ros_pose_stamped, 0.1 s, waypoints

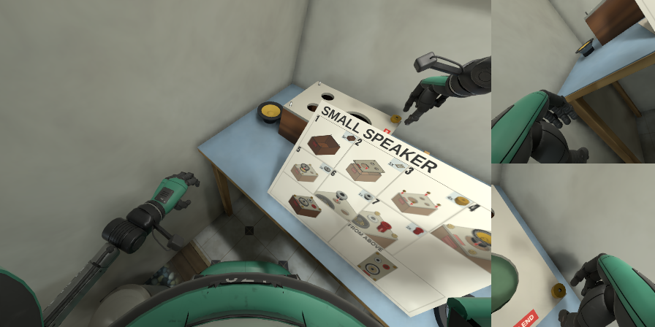R 526 -467 176, 0 -1 -100, 93 -38 0, 25, tips 14 19 124, 15 74 126, 6 44 74, -10 40 66, -21 39 59. L 369 166 -6, 39 -15 -91, -84 35 -41, 46, tips 15 -17 124, 21 -77 125, 4 -77 125, -13 -77 121, -27 -79 109. Base. Head 0 50. Camera 122 -10 528, 56 1 -83, 0 -100 -1
right_pose: {position: {x: 0.5263, y: -0.4669, z: 0.1757}, orientation: {x: 0.831, y: 0.557, z: -0.004, w: 0.005}}
right_gripper: {position: 0.0251}
right_thumb: {thumb_x: 0.0145, thumb_y: 0.0189, thumb_z: 0.1242}
right_index: {index_x: 0.0150, index_y: 0.0744, index_z: 0.1255}
right_middle: {middle_x: 0.0060, middle_y: 0.0435, middle_z: 0.0743}
right_ring: {ring_x: -0.0096, ring_y: 0.0401, ring_z: 0.0658}
right_little: {little_x: -0.0214, little_y: 0.0389, little_z: 0.0592}
left_pose: {position: {x: 0.3692, y: 0.1660, z: -0.0058}, orientation: {x: -0.545, y: 0.812, z: -0.172, w: 0.122}}
left_gripper: {position: 0.0455}
left_thumb: {thumb_x: 0.0152, thumb_y: -0.0168, thumb_z: 0.1242}
left_index: {index_x: 0.0211, index_y: -0.0773, index_z: 0.1249}
left_middle: {middle_x: 0.0039, middle_y: -0.0772, middle_z: 0.1255}
left_ring: {ring_x: -0.0126, ring_y: -0.0772, ring_z: 0.1215}
left_little: {little_x: -0.0273, little_y: -0.0793, little_z: 0.1094}
base: {forward: 0.0000, left: 0.0000, turn_left: 0.000}
head: {pan: -0.002, tilt: 0.872}

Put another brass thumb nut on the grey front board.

right_pose: {position: {x: 0.4916, y: -0.4851, z: 0.1800}, orientation: {x: 0.806, y: 0.591, z: 0.000, w: 0.001}}
right_gripper: {position: 0.0250}
right_thumb: {thumb_x: 0.0146, thumb_y: 0.0190, thumb_z: 0.1242}
right_index: {index_x: 0.0149, index_y: 0.0739, index_z: 0.1255}
right_middle: {middle_x: 0.0059, middle_y: 0.0437, middle_z: 0.0746}
right_ring: {ring_x: -0.0097, ring_y: 0.0403, ring_z: 0.0654}
right_little: {little_x: -0.0213, little_y: 0.0390, little_z: 0.0591}
left_pose: {position: {x: 0.3689, y: 0.1660, z: -0.0064}, orientation: {x: -0.538, y: 0.816, z: -0.175, w: 0.121}}
left_gripper: {position: 0.0458}
left_thumb: {thumb_x: 0.0152, thumb_y: -0.0166, thumb_z: 0.1242}
left_index: {index_x: 0.0212, index_y: -0.0780, index_z: 0.1257}
left_middle: {middle_x: 0.0044, middle_y: -0.0776, middle_z: 0.1254}
left_ring: {ring_x: -0.0126, ring_y: -0.0773, ring_z: 0.1214}
left_little: {little_x: -0.0278, little_y: -0.0790, little_z: 0.1090}
base: {forward: 0.0004, left: 0.0003, turn_left: 0.000}
head: {pan: -0.005, tilt: 0.865}
